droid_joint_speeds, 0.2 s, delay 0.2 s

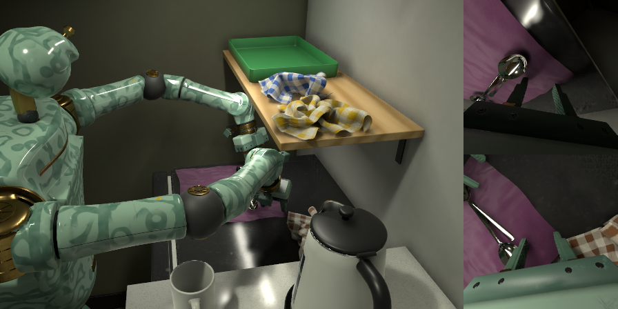R joints 97 -1 -99 54 -105 61 -16, 645 88 17, 27 38 -89, 82 -58 0, 51. L joints 105 42 -111 63 138 -66 -31, 661 292 20, 21 -35 -91, 87 50 1, 49. Torso joints 250. Base. Camera 348 -768 679, 18 86 -48, 98 -21 -1

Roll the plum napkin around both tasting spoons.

[0.00, -0.01, 0.00, -0.01, 0.00, 0.00, 0.00, 0.57, -0.01, 0.01, 0.00, 0.01, -0.01, 0.01, -0.01, 0.55, 0.000, 0.000, 0.000, 0.00]
